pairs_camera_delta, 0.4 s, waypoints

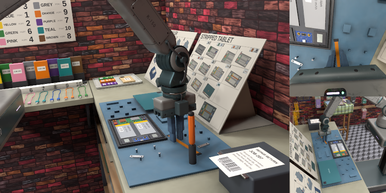R 90 113 815, 8 96 28, 89 -19 42, 13. Base. Camera 359, -8 -96 -28

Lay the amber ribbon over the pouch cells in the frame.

position x=+0 y=+0 z=+0 rotation rx=-0.1 ry=+0.0 rz=+0.1 grip=-6 | base forward=+0 left=+0 turn_left=+0.0
